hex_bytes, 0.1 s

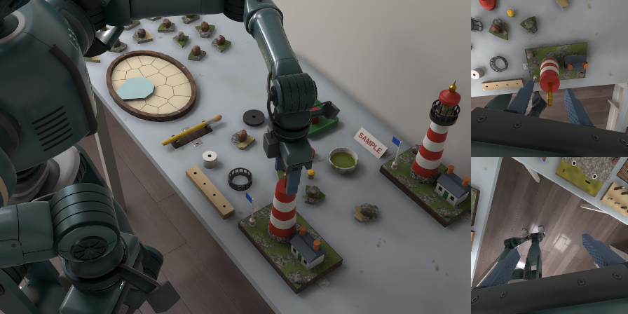R -151 674 345, 0 100 0, -26 0 -97, 110. L 92 848 735, 0 100 0, 27 0 -96, 53. Base. Camera 1850, 0 73 68, 100 1 0

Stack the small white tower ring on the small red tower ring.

80080080080080080000080580371080080080083D800800800
